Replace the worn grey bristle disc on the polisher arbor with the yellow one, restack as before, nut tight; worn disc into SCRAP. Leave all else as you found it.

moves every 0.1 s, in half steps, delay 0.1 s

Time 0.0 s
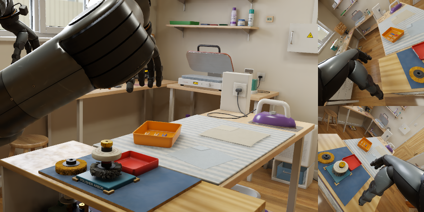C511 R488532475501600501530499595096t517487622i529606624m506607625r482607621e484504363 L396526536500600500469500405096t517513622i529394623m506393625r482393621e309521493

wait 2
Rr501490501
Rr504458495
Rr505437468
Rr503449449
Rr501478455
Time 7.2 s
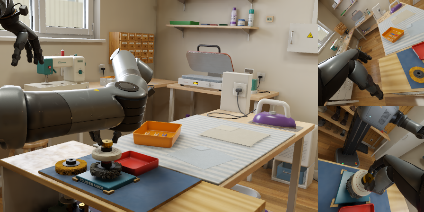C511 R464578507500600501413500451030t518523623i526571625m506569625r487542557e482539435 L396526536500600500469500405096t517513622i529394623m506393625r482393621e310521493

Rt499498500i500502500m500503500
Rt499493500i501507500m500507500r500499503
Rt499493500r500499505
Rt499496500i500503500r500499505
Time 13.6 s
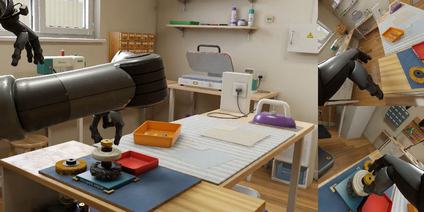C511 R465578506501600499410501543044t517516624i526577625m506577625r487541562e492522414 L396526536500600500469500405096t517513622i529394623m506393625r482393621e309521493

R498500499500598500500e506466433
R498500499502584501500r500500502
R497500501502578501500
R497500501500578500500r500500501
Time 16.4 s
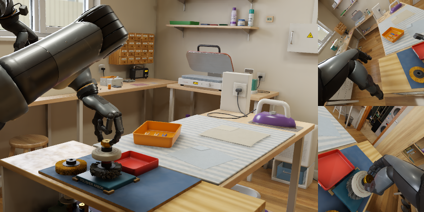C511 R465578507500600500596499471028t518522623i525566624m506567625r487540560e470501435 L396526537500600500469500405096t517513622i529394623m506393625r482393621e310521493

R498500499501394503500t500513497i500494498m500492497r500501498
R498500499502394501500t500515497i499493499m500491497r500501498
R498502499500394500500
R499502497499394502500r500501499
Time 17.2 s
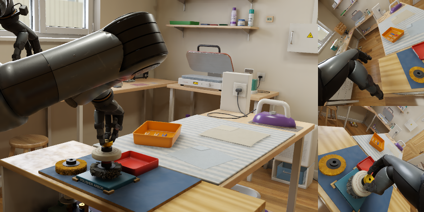C511 R463577507501600499525500597027t517523623i525567625m506567625r487542557e490505402 L396526537500600500469500405096t517513622i529394623m506393625r482393621e309521493

R502502497501426503500
R504502498499430502500e498494503
R504502498499432502500e502506513
R504502498499432502500e509528520
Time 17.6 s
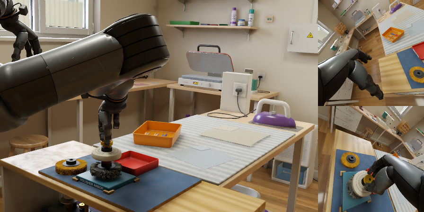C511 R463577506501600500468500595027t517523623i525567625m506567625r487542557e491506399 L396526536500600500469500405096t517513622i529394623m506393625r482393621e309521493

R504502498499428502500e512544531
R504502498499416502500e508548545
R504500498498404503500
R503500499498396503500
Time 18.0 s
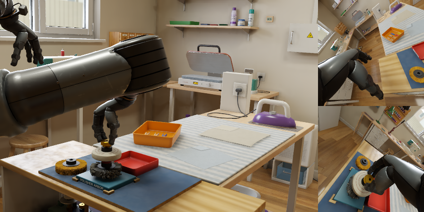C511 R464577506502600501420501560027t517523623i525567625m506567625r487542557e493514405 L396526536500600500469500405096t517513622i529394623m506393625r482393621e309521493

R503500499498394503500
R503500499499394502500e463526599
R502500501499396502500t499510498i500494498m500492497r500501499
R502500501497418501500t500503499i500498499m500497499r500501500
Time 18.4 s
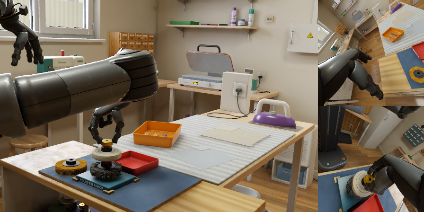C511 R464577506501600501401501484027t517523623i525567625m506567625r487542557e488521423 L396526536500600500469500405096t517513622i529394623m506393625r482393621e310521493

R502500501497448501500t500499500i500501500m500501500r500499500
R502500501497486501500t500499500i500501500m500501500r500499501
R501500498497524501500t500498500i500501500m500502500e508492486
R501500498498564499500t500497500i500502500m500502500
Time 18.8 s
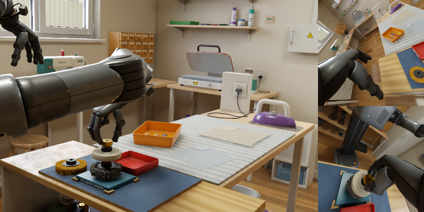C511 R464578506500600500409500458031t517521623i526569625m506569625r487542557e482524433 L396526537500600500469500405096t517513622i529394623m506393625r482393621e310521493

R499500497501594498500t500494500i501507500m500507500r500500501
R499500497500606500500i501509499m500508499r500499505e544476405
R498498499499608502500t500498500i501506499r500498506
R497498501500608500500i500502500m500502500r500499506e521464408
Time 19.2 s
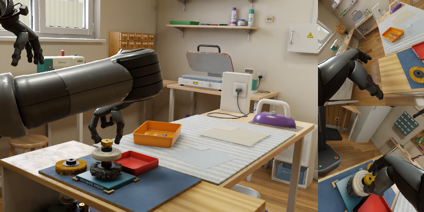C511 R465578506501600500403501526044t517516623i526577624m506576625r487541560e490520419 L396526536500600500469500405096t517513622i529394623m506393625r482393621e310521493

R498500499500606500500r500500504
R498500499502594501500r500500503e504468437
R498500499502580501500
R499500502500574500500
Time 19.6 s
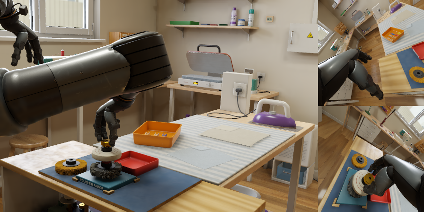C511 R464578506501600499446501584044t517516623i526577625m506577625r487540566e493513402 L396526536500600500469500405096t517513622i529394623m506393625r482393621e309521493

R499502502500574500500
R497500501501574498500
R497500501501578498500
R499500502501588498500
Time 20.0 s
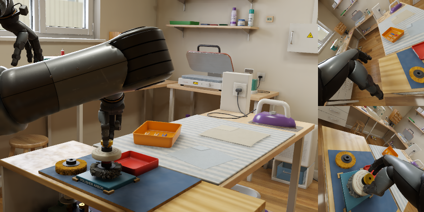C511 R464578506500600499500501600044t517516623i526577625m506577625r487540566e493511397 L396526536500600500469500405096t517513622i529394623m506393625r482393621e309521493

R501500503501598498500e488488547
R501498505501604498500
R501498503501606498500
R499498502499608497500
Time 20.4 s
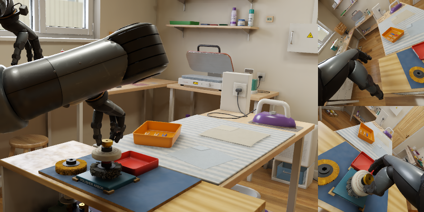C511 R464578506500600500568500574044t517516623i526577625m506577625r487540566e490509406 L396526536500600500469500405096t517513622i529394623m506393625r482393621e310521493

R502500501498608499500t499503501i500497500m500496500e455488592
R500500500498608499500t499505501i500495500m500494500
R500498500498608499500t500505500i500495500m500494500
R498500499498606499500t500506500i500495500m500494500e445498574
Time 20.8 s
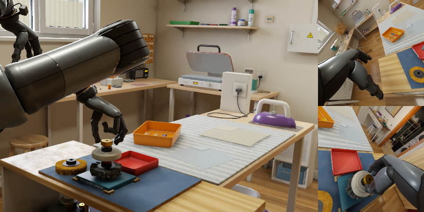C511 R464578507500600501600500501037t517520624i526574625m506572625r487540566e482508425 L396526536500600500469500405096t517513622i529394623m506393625r482393621e310521493

R498500499498600499500t500501500i500495500m500494500e437482565
R500496500498580499500i500495500m500494500
R500496500497550501500i500495500m500499499
R498500499499510502500i499495500
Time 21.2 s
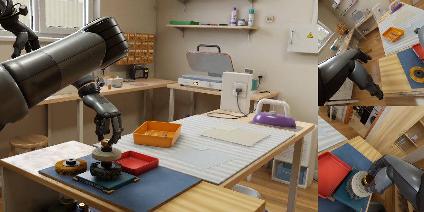C511 R465577507501600500579500439031t516521624i525568625m506568626r487540566e471507438 L396526537500600500469500405096t517513622i529394623m506393625r482393621e309521493

R497500501500472500500t501508498i500499499m500495498e506488487
R497500501500432500500t501513497i500497498m500492498r500500498
R498500499499404502500t501514497i500495498r500500497
R498500499501394503500m500492498e546486432
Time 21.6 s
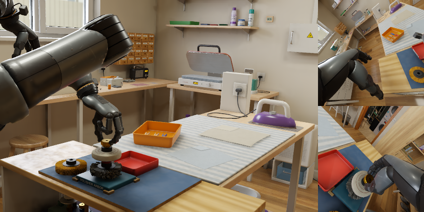C511 R464578507500600500594500467028t517523623i525568624m506568625r487540565e472505436 L396526537500600500469500405096t517513622i529394623m506393625r482393621e310521493

R501500498502394501500t500514497i499493499m500491497r500500497
R499500497502394501500t500515497r500500497
R499500497499394502500t500517496i499493498m500491497e549510413
R499502497499394502500r500500497
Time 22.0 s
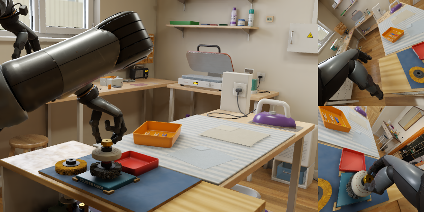C511 R464577507500600500589500546027t517523624i525567625m506567625r487540561e483504420 L396526537500600500469500405096t517513622i529394623m506393625r482393621e309521493

R499502497501394503500
R500502496501396503500e525516424
R500502496501400503500t500516496r500501498
R502500497501410503500
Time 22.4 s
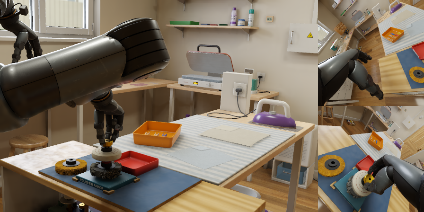C511 R464577506501600499529500596027t517524623i525568624m506568625r487540559e491508402 L396526536500600500469500405096t517513622i529394623m506393625r482393621e309521493

R502500497501422503500
R504502498501428503500t499515496r500501499
R504502498499428502500
R503500499499430502500e504520524
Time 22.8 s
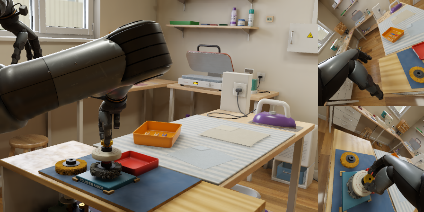C511 R464577506501600500469500595027t517524623i525568624m506568625r487542557e492509398 L396526536500600500469500405096t517513622i529394623m506393625r482393621e309521493

R503500499498428503500e509540531
R503500499498414503500
R503500499498402503500
R501498498499396502500
